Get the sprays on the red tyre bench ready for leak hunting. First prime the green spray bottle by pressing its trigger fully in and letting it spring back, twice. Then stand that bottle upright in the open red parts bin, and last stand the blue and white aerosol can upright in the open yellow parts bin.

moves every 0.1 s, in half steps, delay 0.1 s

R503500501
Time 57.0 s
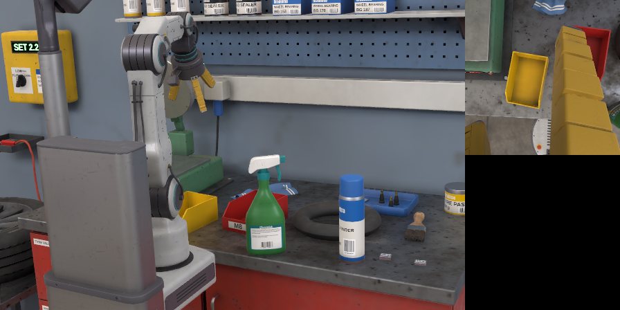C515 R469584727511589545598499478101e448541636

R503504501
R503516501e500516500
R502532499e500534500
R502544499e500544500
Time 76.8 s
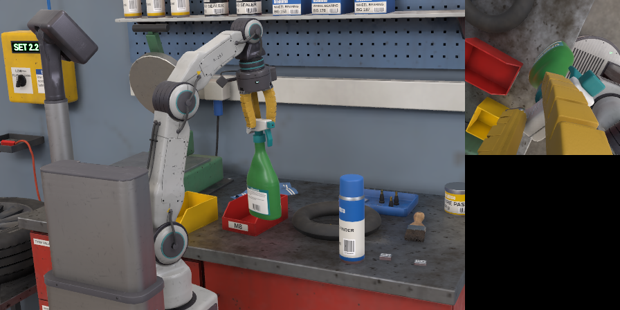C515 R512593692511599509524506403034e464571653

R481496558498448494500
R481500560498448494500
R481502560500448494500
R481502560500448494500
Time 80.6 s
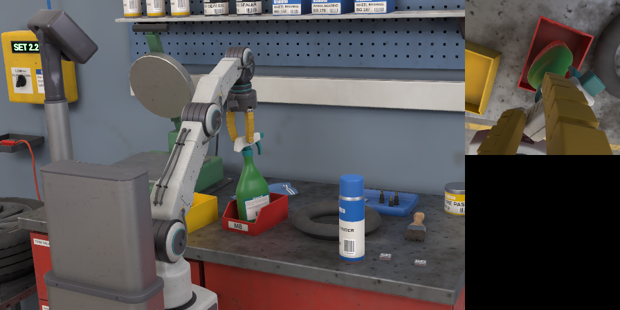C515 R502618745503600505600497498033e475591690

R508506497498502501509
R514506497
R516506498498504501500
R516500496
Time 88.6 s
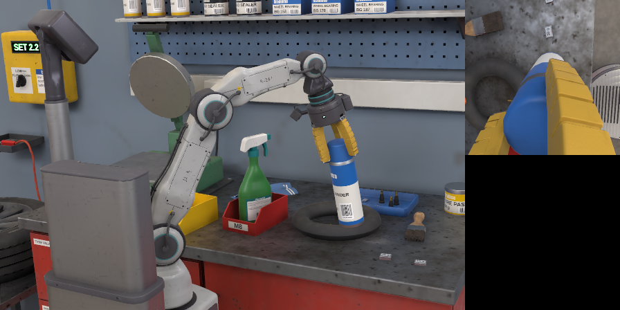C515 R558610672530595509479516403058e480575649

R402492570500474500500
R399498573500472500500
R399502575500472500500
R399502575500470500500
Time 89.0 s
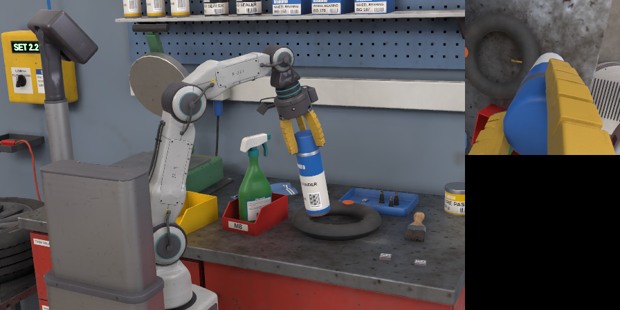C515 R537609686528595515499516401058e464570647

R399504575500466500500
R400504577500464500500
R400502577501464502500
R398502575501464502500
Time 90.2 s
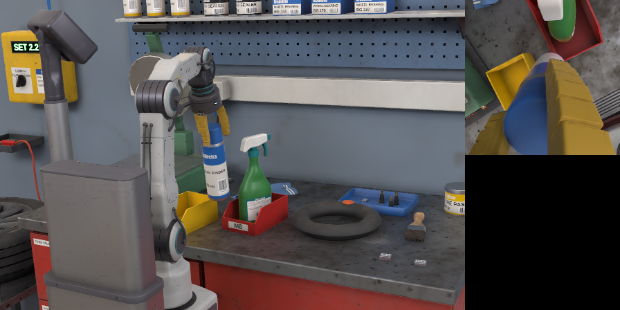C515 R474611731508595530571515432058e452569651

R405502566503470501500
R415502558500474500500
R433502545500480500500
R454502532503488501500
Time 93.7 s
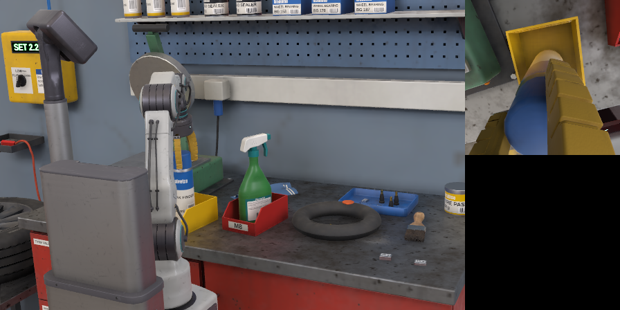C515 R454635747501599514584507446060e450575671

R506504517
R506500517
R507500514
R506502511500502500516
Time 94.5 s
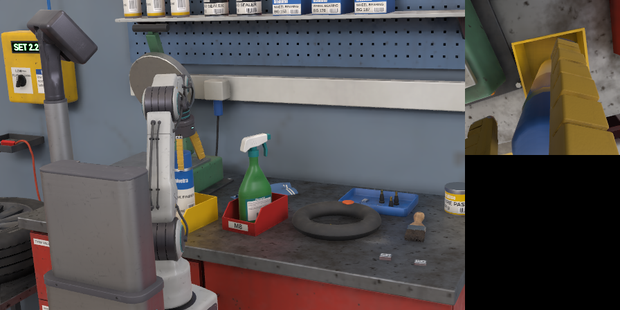C515 R455636752501599514583507445087e451577676

R502478495
R502456489500500500507
R501430478
R499414468500500500503
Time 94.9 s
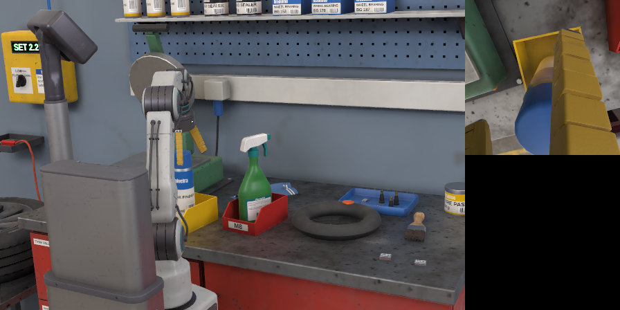C515 R455629750501599514583507445099e451577676

R500410458
R499418451
R501438455
R501458468
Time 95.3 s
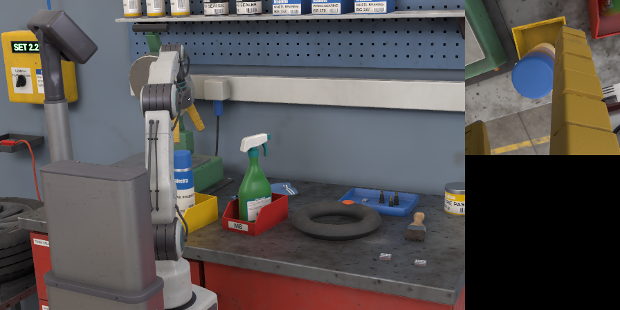C515 R455611741501599515583507445101e451574670

R503478484
hold
hold
hold
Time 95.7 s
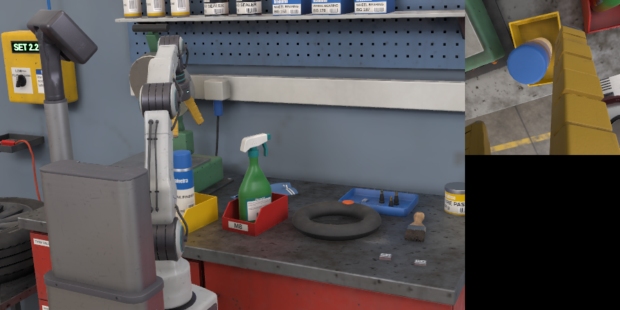C515 R455607738501599515583507445101e450574668

R502500499
hold
hold
hold
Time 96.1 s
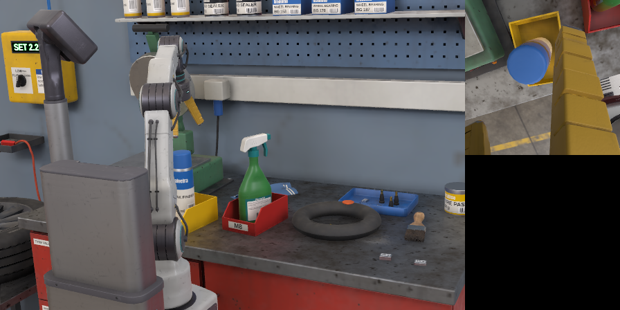C515 R454607738501599514583507445101e450574668

hold
hold
hold
hold
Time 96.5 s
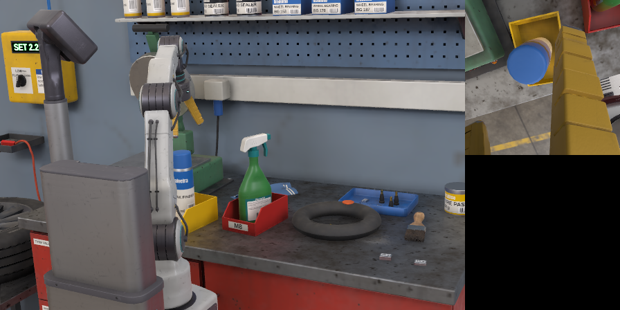C515 R454607738501599514583507445101e450574668

done
